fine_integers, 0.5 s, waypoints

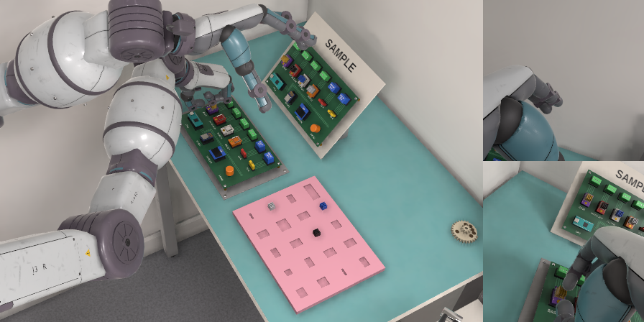R 869 -18 867, 5 8 -100, 85 -52 0, 6, tips 24 40 133, 26 79 139, 9 54 93. L 709 -326 1267, 22 -72 -66, -97 -10 -21, 119, tips 21 14 152, 30 -130 154, 6 -130 154. Base. Camera 35 -747 1988, 51 38 -77, 60 -80 0
86886,-1847,86716,-26955,-15066,-1258,619,2387,3991,13350,2571,7889,13866,873,5412,9280,70944,-32572,126718,18096,-17955,10144,11900,2141,1353,15193,2991,-12961,15359,579,-13011,15448,0,0,0

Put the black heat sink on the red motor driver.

85925,-4679,87417,-26963,-15068,-1186,525,2395,3994,13350,2575,7729,13613,872,5428,9224,70936,-32576,126580,18100,-17946,10129,11900,2133,1347,15195,2996,-12955,15362,581,-13005,15449,4,-6,-4
